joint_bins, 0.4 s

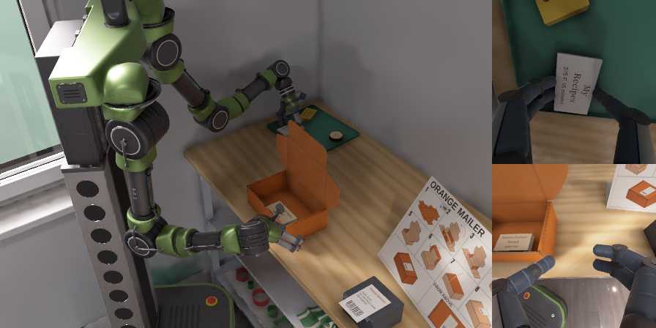R joints 24 -12 125 65 -111 41, 455 -188 119, 66 40 -64, 53 -85 2, 51, tips 0 -35 131, 12 33 132, -12 33 132. L joints 42 23 79 40 -103 93, 511 519 23, -1 2 -100, 58 -81 -2, 53, tips 0 36 145, 12 -34 146, -12 -35 147. Torso joints 601. Base. Camera 355 -1387 1296, -1 80 -60, 100 -3 -6

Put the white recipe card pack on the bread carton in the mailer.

128 128 128 128 128 128 103 128 128 128 128 128 128 128 128 128 125 110 188 138 106 158 77 128 128 128 128 128 128 128 128 128 128 128 128 128
